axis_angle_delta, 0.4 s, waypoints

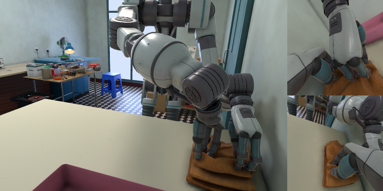R 709 201 895, 13 -11 -98, -79 59 -17, 3, tips 24 48 152, 30 72 154, 6 72 153. L 725 310 895, 21 2 -98, -97 -14 -21, 3, tips 19 -47 153, 31 -70 154, 6 -72 155. Base. Camera 1242 114 1245, -93 -18 -31, -20 98 3

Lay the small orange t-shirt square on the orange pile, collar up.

right position: 0.3 -0.3 -0.3; rotation: 0.57 0.82 -0.03 0.8; gripper: 1.4; thumb: -0.3 -0.7 0.1; index: -0.1 0.3 0.1; middle: 0.0 0.3 0.1
left position: 0.4 0.0 -0.2; rotation: -0.11 0.99 -0.07 1.7; gripper: 1.0; thumb: 0.2 0.4 0.1; index: 0.0 -0.2 0.0; middle: 0.0 -0.1 0.0
base: 0.0 0.0 0.0
